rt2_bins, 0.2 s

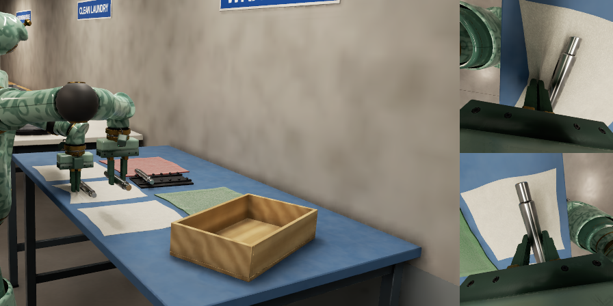R 397 -300 119, 0 0 -100, -100 -1 0, 23. L 364 6 17, 0 -1 -100, 100 0 0, 2. Base. Camera -99 -1630 496, 54 82 -20, 84 -54 6

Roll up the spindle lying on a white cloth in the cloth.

0 128 128 128 128 128 128 224 130 128 134 128 128 128 250 128 128 128
